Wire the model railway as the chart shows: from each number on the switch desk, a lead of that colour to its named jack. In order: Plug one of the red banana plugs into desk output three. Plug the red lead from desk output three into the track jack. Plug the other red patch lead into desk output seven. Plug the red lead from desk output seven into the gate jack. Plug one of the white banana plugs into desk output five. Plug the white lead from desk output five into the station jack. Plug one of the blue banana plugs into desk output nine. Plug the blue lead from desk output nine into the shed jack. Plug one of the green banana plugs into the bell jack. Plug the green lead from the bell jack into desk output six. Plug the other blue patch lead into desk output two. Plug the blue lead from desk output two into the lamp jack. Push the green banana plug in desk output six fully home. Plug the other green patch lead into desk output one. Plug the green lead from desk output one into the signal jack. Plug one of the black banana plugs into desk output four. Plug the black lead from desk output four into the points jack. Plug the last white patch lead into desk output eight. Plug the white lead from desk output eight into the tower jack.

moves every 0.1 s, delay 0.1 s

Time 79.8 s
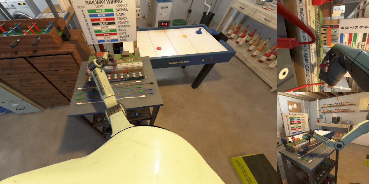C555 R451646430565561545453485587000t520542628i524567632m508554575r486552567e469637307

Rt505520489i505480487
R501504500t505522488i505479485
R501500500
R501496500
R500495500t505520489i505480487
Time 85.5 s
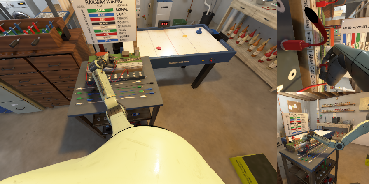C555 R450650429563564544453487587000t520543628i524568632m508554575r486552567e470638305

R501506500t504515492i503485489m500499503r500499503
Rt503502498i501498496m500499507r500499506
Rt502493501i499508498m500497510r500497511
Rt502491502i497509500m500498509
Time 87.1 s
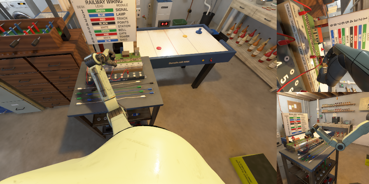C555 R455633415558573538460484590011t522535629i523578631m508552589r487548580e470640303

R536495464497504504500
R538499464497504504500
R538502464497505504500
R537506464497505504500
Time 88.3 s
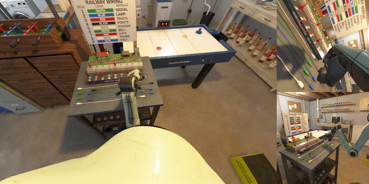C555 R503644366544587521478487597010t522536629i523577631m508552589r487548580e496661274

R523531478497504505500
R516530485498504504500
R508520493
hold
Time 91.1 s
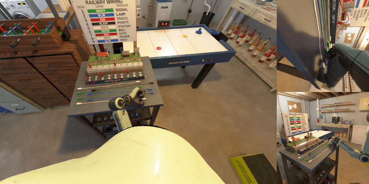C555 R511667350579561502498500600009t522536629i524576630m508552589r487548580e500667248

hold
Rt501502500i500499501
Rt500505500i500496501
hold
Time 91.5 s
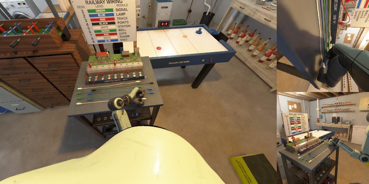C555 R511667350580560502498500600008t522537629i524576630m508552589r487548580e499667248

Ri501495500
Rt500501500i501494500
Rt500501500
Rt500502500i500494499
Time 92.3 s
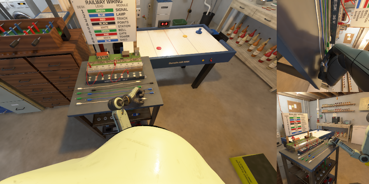C555 R511666350580560502498500600000t522542629i524569631m508552589r487548579e499667248

Rt503519489i504481488m500500496
R501501499499500502500t503520489i504480488m500500496r500500497
R501496498499499508500m500500496r500500497
R502489496499498515500m500500496r500500497
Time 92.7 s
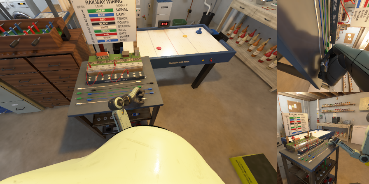C555 R511666350578562502498500600000t522543628i525569631m508552584r487549575e499666249

R503477494500498518500m500500496r500501497
R501467494501498519500m500500496r500501497
R493462502501497519500
R485462513501497519500m500501497r500501497
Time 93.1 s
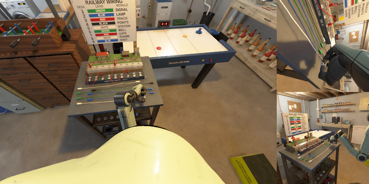C555 R510656348558581505494498600000t522543628i525568631m508552578r487550571e499666253

R478469524502497519500
R472478533502497519500
R470485536501497518500m500501499r500501499
R470488537500496518500
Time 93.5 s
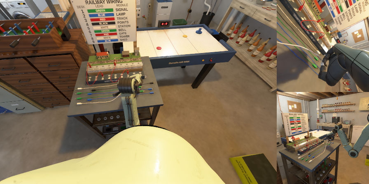C555 R498644360533594510490493599000t522543628i525568631m508553576r487550568e496662273

R470489538499496519500
R470489538498496519500
R470489538498496519500
R469489538497496519500
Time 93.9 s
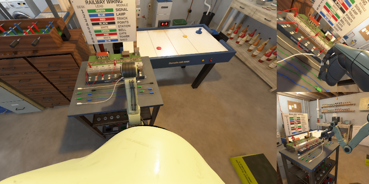C555 R484639376506600508486493599000t522543628i525568631m508554575r487551568e496654290

R469489538496496519500
R469490538495496519500
R469493538494497518500
R470499538495497518500
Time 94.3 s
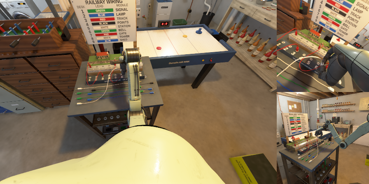C555 R469635393478598499481497598000t522543628i525568631m508554575r487551568e497645305

R475514531495498519500
R482530522495498519500
R488537512497499520500
R492535503498500518500
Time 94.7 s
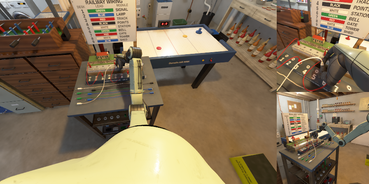C555 R458642404453587489477500597000t522543628i525568631m508554575r487551568e498640311

R490522498499500511500
R488508498
R491502499t503519490i503481488
Rt502515493i502484491m500500499r500501499
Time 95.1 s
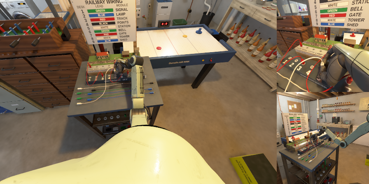C555 R453649404442580487477499597000t522543628i525568631m508554575r487551568e500644306

Rt502511495i502488494r500501498
R501500500500500501500t501509495i500489494r500501499
hold
Rm500500501r500500501
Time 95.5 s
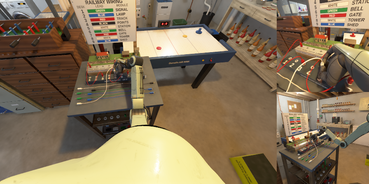C555 R452649404441580487477498597000t521543628i525568631m508554575r487552566e500645306

hold
hold
R500502499
R500504498
R500505499500500501500
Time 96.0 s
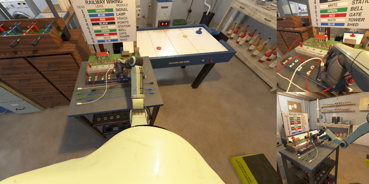C555 R452650404441580487477498597000t521542628i524568631m508554575r487552567e500645305

R500505499
R500506499
R500506500
R500505500
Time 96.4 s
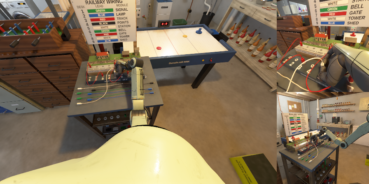C555 R452652404440579487477498597000t521542628i524568631m508554575r487552567e500646304

Rt503513495i503487493
Rt503515494i503485492
Rt503517492i503484490
Rt503519490i502481488
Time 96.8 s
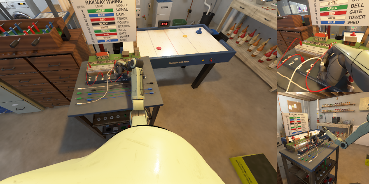C555 R452653404440579487477498597000t522543628i527568631m508554575r487552567e500646304

Rt503521488i503479486
R500504500
R499506500
R499508500
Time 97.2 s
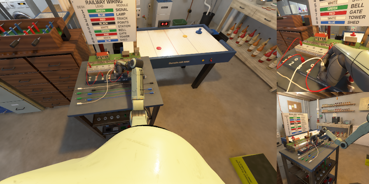C555 R452653404440579488477498597000t521543629i524568632m508554575r487552567e500646304

R499508500
R499511499
R499514499
R498515500
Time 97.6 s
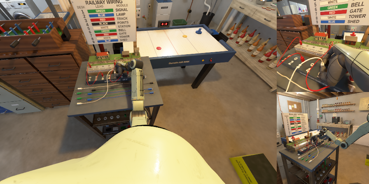C555 R452655404440579488477497597000t521543628i525568631m508554575r487552567e500646304

R497513500
R497513500
hold
hold
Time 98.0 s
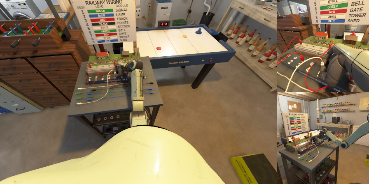C555 R452656405440579488477497597000t522542628i525568631m508554575r487552567e499647304

R499507500
R500502500
R500499500
R500497500
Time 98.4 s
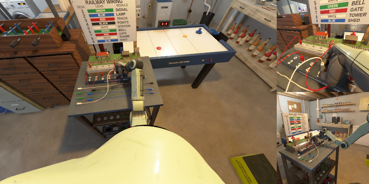C555 R452655404440579487477498597000t521542628i525568631m508554575r487552567e500646303

hold
R500497500t504520490i504481488
Rt504522488i504479486
hold
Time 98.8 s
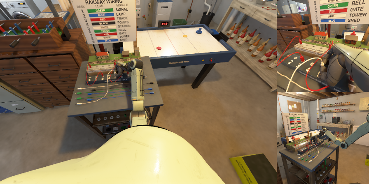C555 R452655404440579487477498597000t521543629i524568632m508554575r487552567e500646303

R500499500
R500505500
R500510500
R500509500
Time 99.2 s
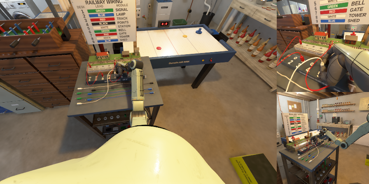C555 R452655404440579488477497597000t521543629i526568632m508554575r487552567e500647303

R500506500r500499500
Rt503515492i502485490m500499503r500498503
Rt502503498i500498496m500498509r500498506
Rt501494501i499508499m500499508r500496509
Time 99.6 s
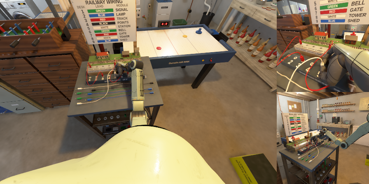C555 R452656404440579488477497597000t521543628i525568632m508553577r487551569e500647303

Rt501492501i499509499m500499509r500497508
Rt500492502i498509501m500500507r500499506
Rt500497500i499503500
hold
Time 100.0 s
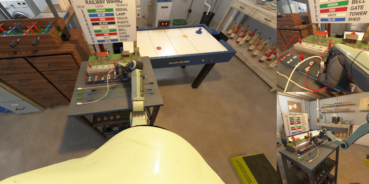C555 R452657404440579487477498597011t522535629i523578631m508552589r487548579e500647303

R501498500
R505490501500501498500
R509480500501502496500
R505468493502502496500
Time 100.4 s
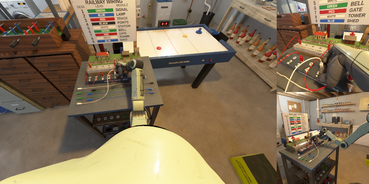C555 R454654404442580488478498598011t522535629i523578630m508552590r487548579e500646303

R497460485502502496500
R485463476502502495500
R475471468501501495500
R469480464501501496500
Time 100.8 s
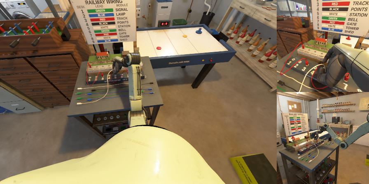C555 R451638396447585494482496598011t522535629i523578630m508552590r487548579e498646304

R467488462501501496500
R466495461501501496500
R465499461501502496500
R464504461501502496500
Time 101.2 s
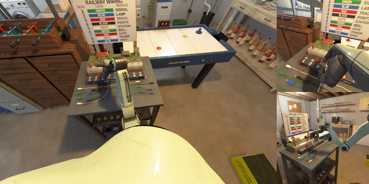C555 R437634380452588497484494599011t522535629i523578630m508552590r487548579e489650297

R465508462501501496500
R466511463501501496500
R466514463501501496500
R467517464502502495500
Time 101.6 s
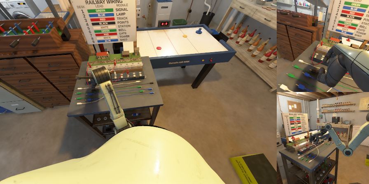C555 R421638363458591501487493599011t522535629i523578630m508552590r487548579e481655286

R468519465502502496500
R469524467501501496500
R473529470501502496500
R479532477502502496500
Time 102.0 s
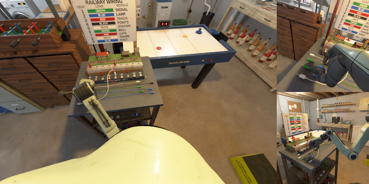C555 R409646350463593504489491599011t522535629i523578630m508552590r487548579e476659273

R486531485502501496500
R493519493
hold
R501500500
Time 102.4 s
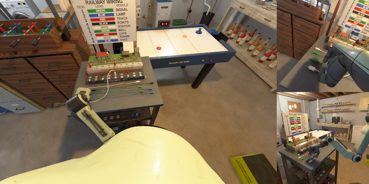C555 R402658342469595507491489599011t522535629i523578630m508552590r487548579e478661264

hold
R498501499t500501500i500498500
R489505498t500502499i500498499m500500499
R481510498500499500500t500501500i500499500m500501500
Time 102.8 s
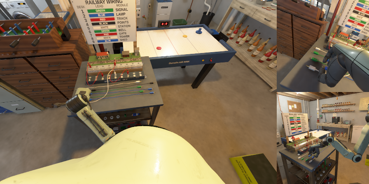C555 R401659342468595507491490599010t523536629i523577630m508552590r487548579e478661264

R482515498500498500500t500501499i500499499
R488517498500497500500t500504499i501496499m500500497r500501497
R494515499t500506498i501494498r500500496
R498510499t500499501i500501501m500500501r500500501
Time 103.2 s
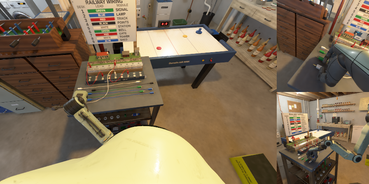C555 R395665341469595506488490599006t523539628i524574629m508553588r487549577e477661263

R501506494
R502504490500499500500t499494503
R502504488t499494503
R501500488t500499501
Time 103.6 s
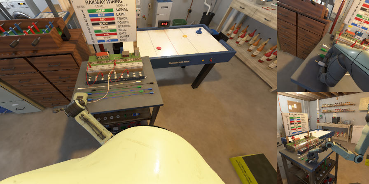C555 R395667338468595506487490599009t522537629i524576630m508553590r487548579e479662261

R501499491
R501500495499500501500
R500502499496502506500t500500499
R500504502493503510500
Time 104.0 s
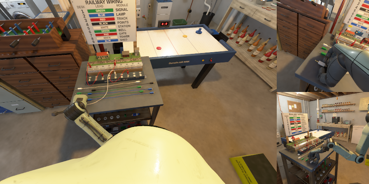C555 R395667335468594505487490599009t523536629i524576630m508553590r487548579e480663259

R501504504492504512500
R501504504493504512500
R500503502496502508500
R500502500
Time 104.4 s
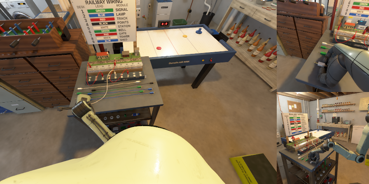C555 R394669336451587497494500600010t523536628i524576630m508553590r487548579e484664258

Rt499500501
Rt500501501i500499500
Rt499504501i500495500
hold
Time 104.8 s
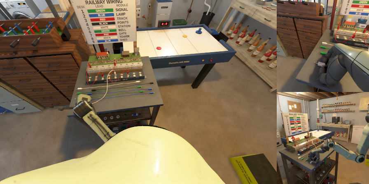C555 R394669336450586497494500600009t523537628i524576630m508553590r487548579e484664258

Ri500495500
Rt500502500i501495500
Ri501495500
Rt499503500i500495500
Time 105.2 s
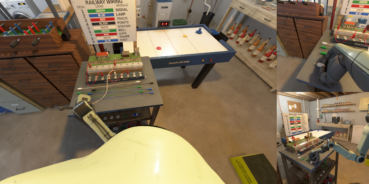C555 R394668336450586497494500600002t523540629i525569631m508553590r487548579e484664258

Rt499502499i500497498m500500499
Rt501510495i502490494m500500497r500500497
Rt502518490i504484489m500500496r500500496
R500500501500500498500t502519490i504483489m500500496
